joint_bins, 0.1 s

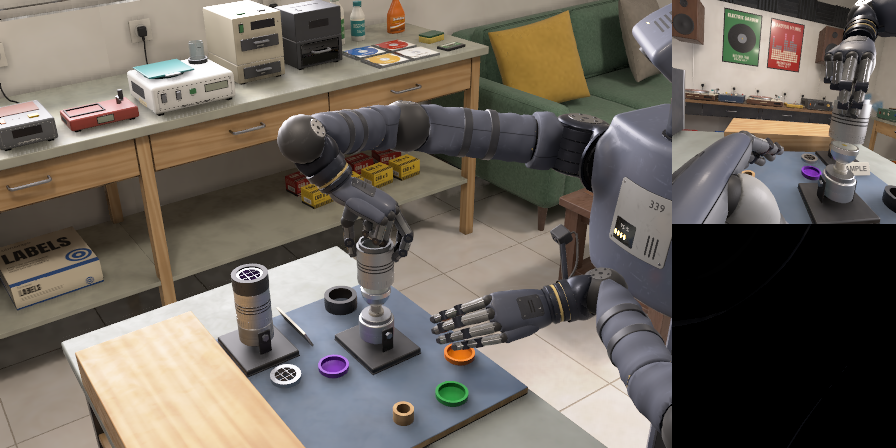R joints 100 25 -82 60 130 -115 -99, 533 -146 205, 0 0 -100, -85 53 0, 53, tips 15 13 124, 24 80 125, 6 80 125, -10 42 56, -22 42 50. L joints 72 28 -99 140 -12 -93 136, 439 -36 108, 50 -65 -57, -86 -31 -41, 96, tips 15 12 123, 21 -106 124, 4 -106 125, -13 -107 122, -28 -104 102. Torso joints 626. Camera 987 809 814, -33 -82 -47, -92 40 -5

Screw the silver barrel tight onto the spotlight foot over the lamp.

127 128 128 129 127 129 128 101 128 128 128 128 128 128 128 128 128 128 128 128 128 128 128 128 128 128 128 128 128 128 255 128 128 128 128 128 128 128 128 128 128 128 128 128 128 128 128
